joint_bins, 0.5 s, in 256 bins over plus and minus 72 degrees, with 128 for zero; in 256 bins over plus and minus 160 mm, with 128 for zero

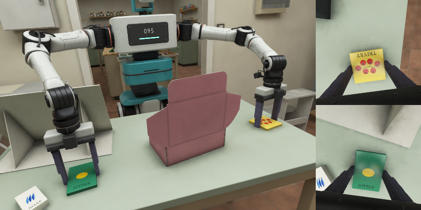R joints 92 47 -120 72 -80 60 -160, 546 -371 814, 5 0 -100, -4 100 0, 84. L joints 77 56 -95 75 -94 73 -154, 511 406 814, 0 0 -100, -10 100 0, 95. Torso joints 385. Base. Camera 1078 -257 1230, -89 26 -38, 31 95 -7

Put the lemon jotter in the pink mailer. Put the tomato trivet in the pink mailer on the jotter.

138 130 126 133 131 134 129 153 135 131 130 133 129 137 129 173 128 128 128 128
